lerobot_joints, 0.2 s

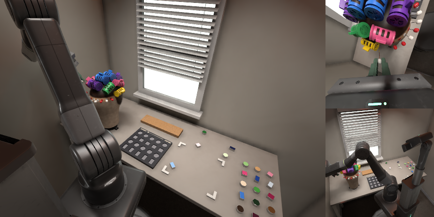R joints -60 38 75 -27 78 154, 456 368 290, 32 -35 -88, -95 -13 -29, 10. Torso joints 433. Base. Camera -204 -259 672, 81 18 -56, 26 -96 6
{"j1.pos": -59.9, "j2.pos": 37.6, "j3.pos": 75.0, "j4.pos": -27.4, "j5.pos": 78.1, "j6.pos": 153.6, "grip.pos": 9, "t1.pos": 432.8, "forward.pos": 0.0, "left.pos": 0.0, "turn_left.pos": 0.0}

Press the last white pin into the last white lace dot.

{"j1.pos": -61.0, "j2.pos": 41.3, "j3.pos": 74.5, "j4.pos": -27.4, "j5.pos": 82.7, "j6.pos": 156.2, "grip.pos": 0, "t1.pos": 432.8, "forward.pos": 0.0, "left.pos": 0.0, "turn_left.pos": 0.0}
